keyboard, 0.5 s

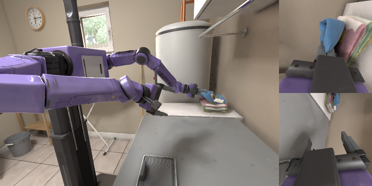R 107 180 510, 77 43 47, 37 -90 22, 94. L 454 254 863, 95 22 -21, -21 98 5, 10. Base. Camera 1222, -2 25 97, 100 6 0

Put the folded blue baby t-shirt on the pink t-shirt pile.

L> d2 f27 i1 j4 x2
